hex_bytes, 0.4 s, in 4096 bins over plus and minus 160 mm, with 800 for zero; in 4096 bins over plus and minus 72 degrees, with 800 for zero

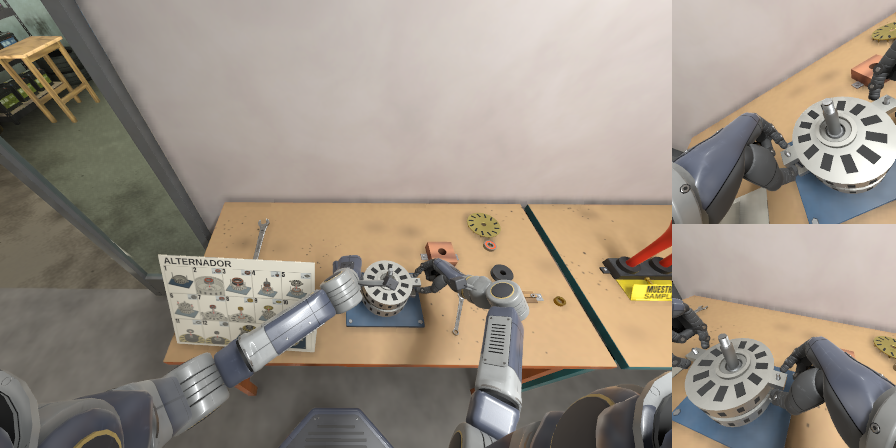R 236 694 366, -56 83 7, 2 -7 100, 17, tips 16 25 124, 16 69 126, 6 44 70, -10 39 63, -22 39 58. L 61 692 368, 17 98 6, -1 7 -100, 17, tips 15 -24 125, 15 -69 125, 7 -43 72, -10 -40 63, -21 -39 58. Base. Head 0 50. Camera 811, 0 77 64, 100 0 0

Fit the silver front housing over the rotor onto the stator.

87880677B82E7E0814D288008008008008008008007FE81580180C8098008008008378067617DE8327F7D4980080080080080080080180181080080181E7FB80480F800800800800800
